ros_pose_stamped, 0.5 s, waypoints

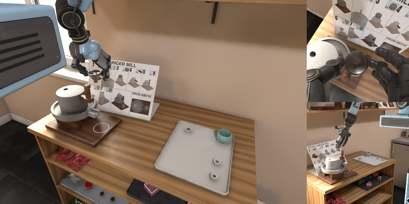R 635 136 289, 43 8 -90, 26 -96 4, 50, tips 0 -41 176, 30 48 178, 0 32 178, -30 47 178. Camera -44 -301 596, 83 20 -51, 24 -97 2
pose: {position: {x: 0.6353, y: 0.1356, z: 0.2891}, orientation: {x: -0.965, y: -0.132, z: -0.226, w: 0.009}}
gripper: {position: 0.0501}
thumb: {thumb_x: 0.0000, thumb_y: -0.0410, thumb_z: 0.1757}
index: {index_x: 0.0303, index_y: 0.0476, index_z: 0.1782}
middle: {middle_x: 0.0000, middle_y: 0.0324, middle_z: 0.1783}
ring: {ring_x: -0.0303, ring_y: 0.0472, ring_z: 0.1780}

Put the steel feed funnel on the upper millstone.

pose: {position: {x: 0.5815, y: 0.2465, z: 0.2826}, orientation: {x: -0.951, y: -0.222, z: -0.214, w: 0.031}}
gripper: {position: 0.0355}
thumb: {thumb_x: 0.0000, thumb_y: -0.0376, thumb_z: 0.1751}
index: {index_x: 0.0303, index_y: 0.0479, index_z: 0.1783}
middle: {middle_x: 0.0000, middle_y: 0.0262, middle_z: 0.1768}
ring: {ring_x: -0.0303, ring_y: 0.0475, ring_z: 0.1780}
